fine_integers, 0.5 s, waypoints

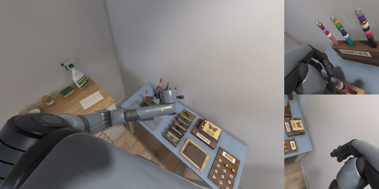R 254 -682 1361, -26 -12 -96, 93 24 -28, 96, tips 17 -13 122, 29 106 123, 6 107 125, -18 107 121. L 548 57 956, 0 1 -100, -85 -53 0, 1, tips 16 -33 107, 25 -56 108, 6 -44 71, -13 -40 63. Base. Head 22 53. Camera 120 27 1560, 56 23 -80, 37 -93 0
25395,-68203,136105,-18242,-23629,3784,9600,1685,-1273,12193,2906,10600,12348,560,10703,12460,-1797,10682,12107,54838,5715,95638,-27417,15246,100,60,1633,-3310,10657,2481,-5629,10779,560,-4411,7086,-1318,-4011,6264,0,0,0,3813,9226

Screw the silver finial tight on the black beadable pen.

25334,-68128,136155,-18248,-23634,3788,9600,1682,-1267,12195,2905,10594,12350,560,10697,12462,-1797,10676,12109,55088,5506,95627,-17989,25662,90,0,2030,-5274,9630,2381,-3843,9616,560,-4416,6532,-1324,-4064,5761,3,2,-3,3801,9225
